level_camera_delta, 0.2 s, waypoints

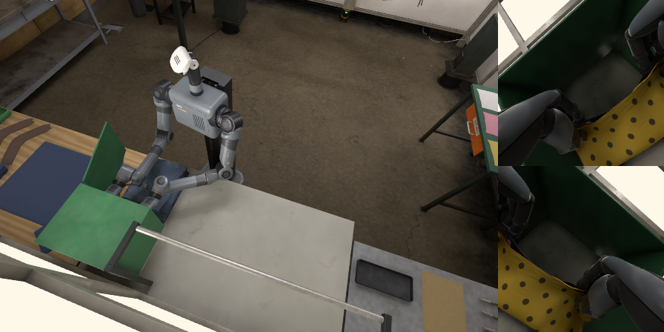R -652 1228 444, -24 64 -73, -20 -77 -61, 2, tips 15 40 123, 24 57 126, 6 60 126, -13 54 121. L -485 1230 391, -25 64 -72, 21 77 61, 1, tips 14 -41 122, 24 -58 125, 6 -59 126, -13 -48 119. Base. Camera 2290, 4 86 51, 100 -5 0

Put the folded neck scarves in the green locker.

R503508507503500499498t508537479i498473487m500484492r501495498 L504509508503500499499t508465479i498524488m500516492r500501500 B500500500
